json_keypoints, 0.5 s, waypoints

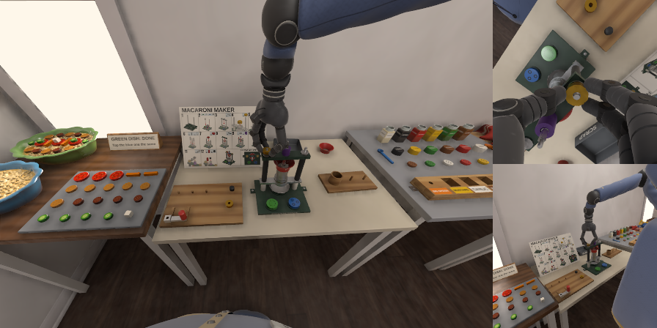R 610 -1 238, 0 0 -100, 66 75 0, 21, tips 0 -22 175, 15 21 177, -15 20 177. Head 8 42. Camera 139 8 587, 74 10 -67, 14 -99 0
{"arm": {"points": [609.9, -1.3, 358.2, 596.9, -16.3, 238.1, 623.7, 14.2, 238.3], "thumb": [0.0, -22.3, 175.4], "index": [15.2, 21.2, 177.1], "middle": [-15.2, 20.4, 177.1]}, "head": [0.139, 0.730]}

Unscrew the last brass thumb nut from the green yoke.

{"arm": {"points": [612.1, -2.0, 359.5, 615.4, -13.9, 239.4, 609.4, 10.3, 239.5], "thumb": [0.0, -12.9, 172.4], "index": [15.2, 13.2, 175.1], "middle": [-15.2, 13.2, 175.0]}}
